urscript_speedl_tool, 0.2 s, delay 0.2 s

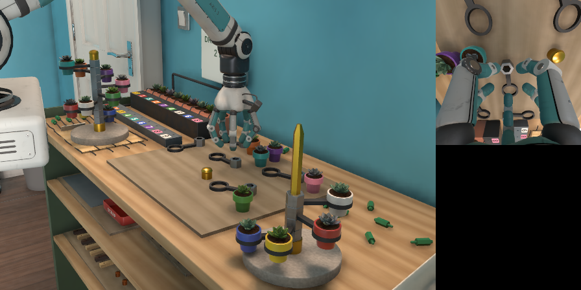R 43 424 1251, 0 100 0, -93 0 38, 54, tips 0 -35 147, 33 -11 147, 21 28 146, -21 28 146, -34 -11 147. Camera 504, 0 33 94, 100 0 0

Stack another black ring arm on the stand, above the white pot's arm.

speedl(in_tool([0.004, 0.002, 0.062, 0.00, 0.00, 0.00]), a=5)
rq_move(168)
set_thumb([0.000, 0.000, 0.000])
set_index([0.000, 0.000, 0.000])
set_middle([0.000, 0.000, 0.000])
set_ring([0.000, 0.000, 0.000])
set_little([0.000, 0.000, 0.000])
